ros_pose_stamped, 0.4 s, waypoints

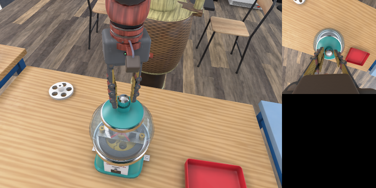R 716 36 1039, 1 0 -100, -47 88 0, 38. Base. Camera 1051 134 1422, -68 -11 -73, -26 96 9
pose: {position: {x: 0.7155, y: 0.0356, z: 1.0388}, orientation: {x: -0.245, y: 0.970, z: 0.001, w: 0.005}}
gripper: {position: 0.0378}
base: {forward: 0.0000, left: 0.0000, turn_left: 0.000}

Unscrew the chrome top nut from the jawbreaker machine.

pose: {position: {x: 0.7158, y: 0.0356, z: 1.0390}, orientation: {x: -0.206, y: 0.978, z: 0.000, w: 0.003}}
gripper: {position: 0.0199}
base: {forward: 0.0000, left: -0.0002, turn_left: 0.000}
